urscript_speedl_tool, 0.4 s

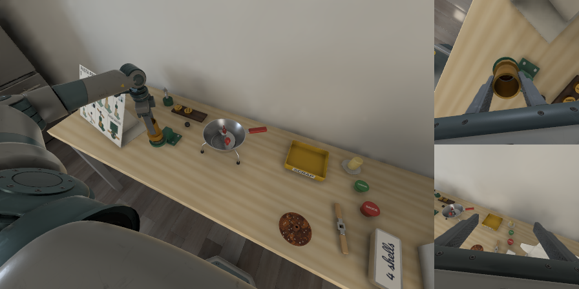R 518 81 20, 10 55 83, 99 5 -15, 128. L -302 610 596, 0 100 0, -23 0 97, 54. Base. Head 27 51. Camera 762, 0 78 63, 100 0 0

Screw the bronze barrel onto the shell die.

speedl(in_tool([0.000, 0.000, 0.000, 0.00, 0.00, 0.00]), a=5) # right
rq_move(0) # right
speedl(in_tool([-0.001, -0.001, 0.002, 0.00, 0.00, 0.00]), a=5) # left
rq_move(176) # left
set_base([0.000, 0.000, 0.000])
set_head([0.00, 0.00])
